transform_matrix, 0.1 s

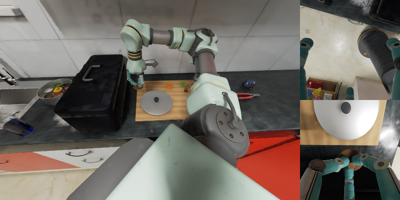R 420 -341 191, 1 0 -100, -26 97 0, 9, tips 0 -10 144, 12 6 145, -12 5 145. L 521 191 435, 0 0 -100, 0 -100 0, 142, tips 0 82 147, 71 -41 147, -71 -41 147. Base. Head -48 48. Camera 79 -60 546, 45 -50 -75, -74 -67 0
right matrix: -0.966 -0.260 0.006 0.420 -0.260 0.966 -0.002 -0.341 -0.005 -0.003 -1.000 0.191; gripper: 0.009; thumb: 0.000 -0.010 0.144; index: 0.012 0.006 0.145; middle: -0.012 0.005 0.145
left matrix: 1.000 0.000 -0.002 0.521 0.000 -1.000 0.001 0.191 -0.002 -0.001 -1.000 0.435; gripper: 0.142; thumb: 0.000 0.082 0.147; index: 0.071 -0.041 0.147; middle: -0.071 -0.041 0.147
base: 0.000 0.000 0.000
head: -0.836 0.837

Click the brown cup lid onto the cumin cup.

right matrix: -0.965 -0.261 0.000 0.391 -0.261 0.965 0.003 -0.289 -0.001 0.003 -1.000 0.232; gripper: 0.000; thumb: 0.000 0.003 0.136; index: -0.011 -0.005 0.129; middle: 0.012 -0.005 0.129
